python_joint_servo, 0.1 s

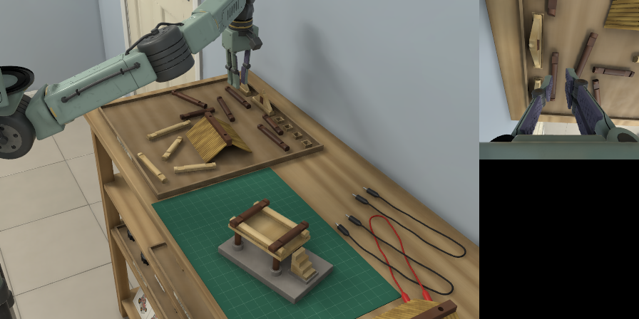R joints 23 113 -98 66 -65 94 126, 830 113 82, -2 -1 -100, -99 -10 2, 22. Torso joints 590. Base. Camera 159 -1139 779, 39 73 -56, 88 -47 1
arm.servo_j([0.406, 1.979, -1.704, 1.148, -1.139, 1.641, 2.192])
arm.gripper.move(0.022)
torso.move(0.590)
base.move(0.000, 0.000, 0.000)

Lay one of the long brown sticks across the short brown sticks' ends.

arm.servo_j([0.355, 1.959, -1.730, 1.121, -1.155, 1.603, 2.286])
